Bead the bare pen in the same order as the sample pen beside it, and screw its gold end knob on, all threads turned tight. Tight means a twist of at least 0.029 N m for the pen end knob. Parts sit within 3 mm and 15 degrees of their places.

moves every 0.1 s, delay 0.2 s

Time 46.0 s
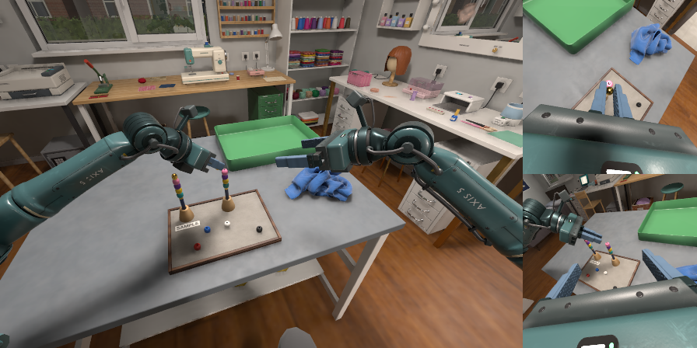C537 R516564358423539550558510581110e606573281 L471584375545571554577500436013e394568297

R476515501502499496500e490493511
R481512500502499496500e492493509
R487510500502499497500e494496506
R491506500e496497504
hold
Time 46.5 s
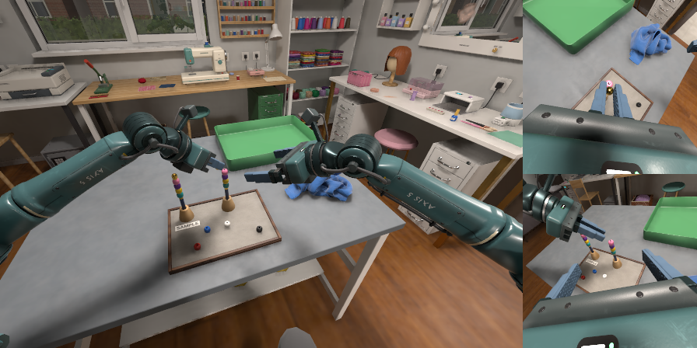C537 R501573360426543551557502582110e600569288 L471584376545571554577500436013e394568297

hold
hold
hold
R496511502500500499460
R492523505500499499460
R488536508500499500460
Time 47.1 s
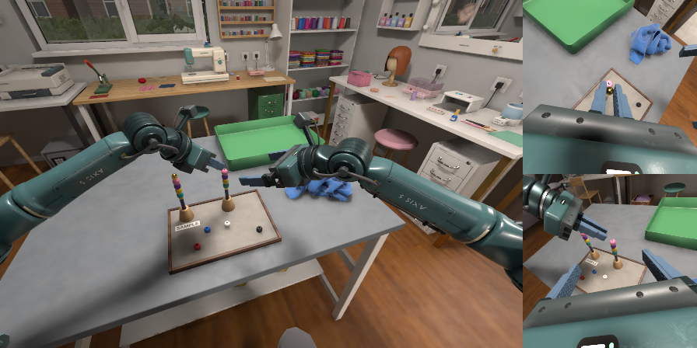C537 R498575360426543551557500582110e598569289 L471584375545571554577500436013e393568297

R486545510500499500460
R484550511501499500460
R483549512501499500460
R478545514500499500460
R474538517500500500468
